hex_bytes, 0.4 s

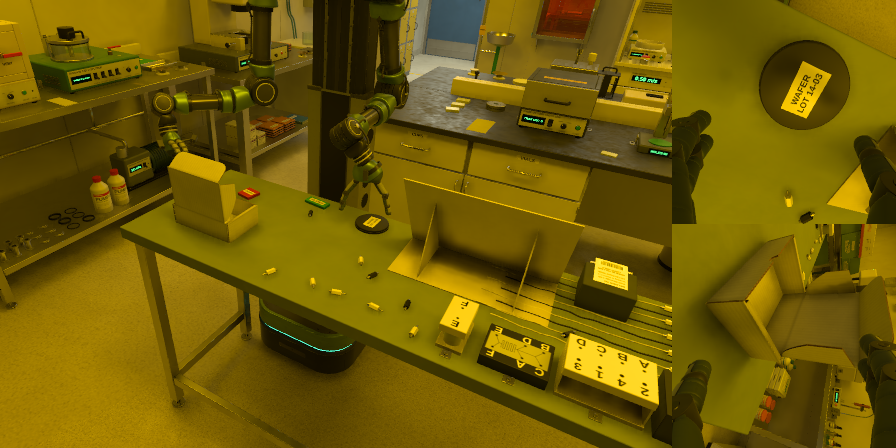R -471 628 1342, 46 41 -79, 21 -91 -35, 126, tips 0 -75 146, 12 74 147, -12 74 147. L 116 683 1220, 0 99 -10, 97 -2 -23, 126, tips 0 73 146, 12 -71 147, -12 -71 147. Base. Camera 1608, 2 52 85, 100 -4 0

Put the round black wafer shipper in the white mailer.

8008008008008008000008008008008008008008008008008BF8B27F3798797452000800800800800800800800800800800800800
